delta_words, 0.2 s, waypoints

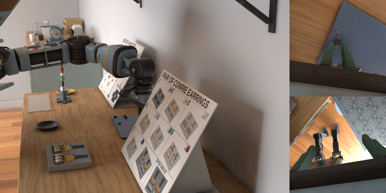R -459 278 1005, 0 100 0, -25 0 -97, 110. L -12 491 1449, 0 100 0, -42 0 91, 20. Base. Camera 530, 0 26 97, 100 2 0

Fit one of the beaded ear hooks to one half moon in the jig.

R right 0 L left 1 down 6 near 2 B500500500
